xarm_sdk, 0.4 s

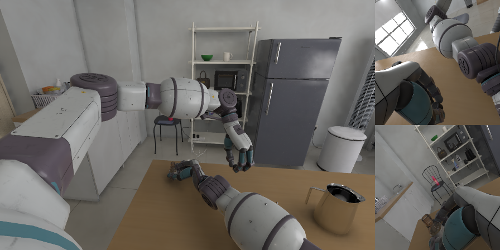R 553 611 32, -46 80 -39, 87 50 0, 24, tips 22 35 153, 29 79 154, 5 81 154. L 707 413 111, 0 1 -100, 8 100 1, 13, tips 22 -42 152, 30 -74 154, 6 -76 154. Camera 207 72 530, 57 72 -40, 79 -62 0
right.set_servo_cartesian([552.7, 610.9, 31.9, -179.6, -66.9, 119.6])
right.set_gripper_position(171)
right.move_thumb(21.7, 35.3, 152.7)
right.move_index(29.4, 78.6, 154.2)
right.move_middle(5.5, 80.9, 154.0)
left.set_servo_cartesian([706.7, 413.2, 110.9, 179.3, 0.2, 175.2])
left.set_gripper_position(92)
left.move_thumb(21.6, -41.8, 152.2)
left.move_index(30.0, -74.1, 154.0)
left.move_middle(5.7, -76.0, 153.8)

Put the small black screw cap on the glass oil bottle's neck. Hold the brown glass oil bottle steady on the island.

right.set_servo_cartesian([552.4, 610.7, 29.8, -179.4, -66.9, 119.4])
right.set_gripper_position(63)
right.move_thumb(24.7, 65.3, 142.7)
right.move_index(29.4, 58.6, 147.2)
right.move_middle(6.5, 69.9, 150.0)
left.set_servo_cartesian([636.6, 504.1, 148.4, 180.0, 0.1, 206.2])
left.set_gripper_position(0)
left.move_thumb(23.6, -59.0, 147.5)
left.move_index(29.4, -62.7, 150.1)
left.move_middle(6.4, -69.1, 151.7)
